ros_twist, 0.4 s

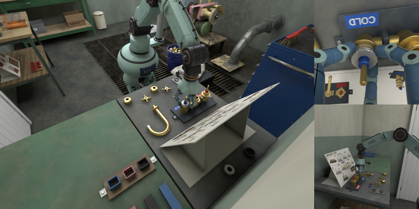R 579 -116 74, 0 0 -100, 61 79 0, 30, tips 0 -26 147, 17 12 145, -12 19 145. Base. Camera 919 -523 600, -57 39 -72, 57 82 0

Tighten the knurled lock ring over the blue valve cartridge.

twist: {linear: {x: -0.002, y: 0.000, z: 0.000}, angular: {x: 0.01, y: 0.00, z: -2.22}}
gripper: {position: 0.015}
thumb: {thumb_x: 0.000, thumb_y: 0.000, thumb_z: 0.000}
index: {index_x: 0.001, index_y: 0.002, index_z: 0.002}
middle: {middle_x: 0.001, middle_y: -0.005, middle_z: -0.003}
cmd_vel: {linear: {x: 0.000, y: 0.000}, angular: {z: 0.000}}
